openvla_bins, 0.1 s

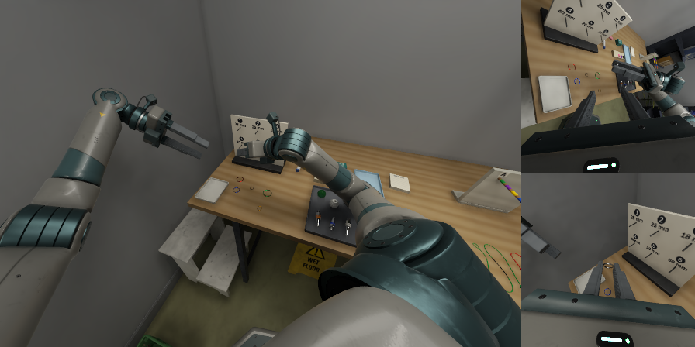R -63 -79 651, -58 -3 82, 82 -10 57, 24. L -201 -81 588, 81 41 42, 58 -43 -69, 60. Camera 571, 0 -75 -66

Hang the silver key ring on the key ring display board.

128 123 135 125 140 134 0 126 128 128 129 128 129 119
